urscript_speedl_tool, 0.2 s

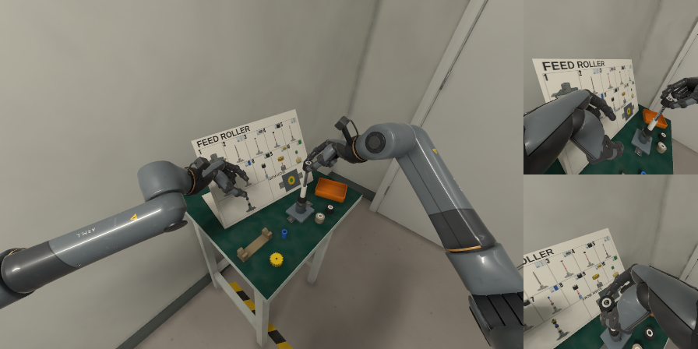R 144 360 491, -65 75 8, 26 12 96, 13, tips 16 26 123, 25 66 125, 6 45 64, -14 42 56. L -54 385 426, 75 66 6, 8 0 -100, 24, tips 16 -18 123, 26 -74 125, 6 -44 75, -13 -40 66. Base. Head 7 39. Camera 573, 0 63 78, 100 0 0

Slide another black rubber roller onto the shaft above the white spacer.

speedl(in_tool([-0.096, 0.019, 0.117, 0.00, 0.00, 0.00]), a=5) # right
rq_move(255) # right
set_thumb([0.008, 0.005, -0.003]) # right
set_index([0.000, -0.009, -0.003]) # right
set_middle([0.000, 0.000, -0.005]) # right
set_ring([0.000, 0.000, 0.000]) # right
speedl(in_tool([0.000, 0.000, 0.000, 0.00, 0.00, 0.00]), a=5) # left
rq_move(191) # left
set_thumb([0.000, 0.000, 0.000]) # left
set_index([0.000, 0.000, 0.000]) # left
set_middle([0.000, 0.000, 0.000]) # left
set_ring([0.000, 0.000, 0.000]) # left
set_base([0.000, 0.000, 0.00])
set_head([0.00, 0.00])
